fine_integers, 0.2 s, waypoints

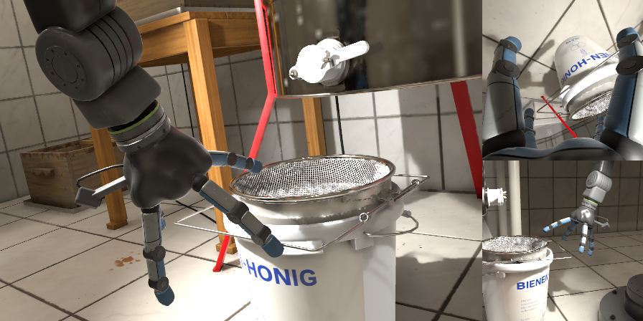R 297 -195 268, 42 -1 -91, 91 -3 42, 150, tips 0 -86 147, 99 0 140, 0 115 128, -99 0 140. Camera -47 -571 454, 73 65 -19, 64 -76 -15
29710,-19527,26846,20141,19437,4327,15010,0,-8611,14655,9930,0,13994,0,11518,12790,-9931,0,13994

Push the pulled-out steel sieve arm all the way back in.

31054,-19704,25445,20147,19438,4321,15010,0,-8580,14669,9966,0,13973,0,11549,12762,-9967,0,13972
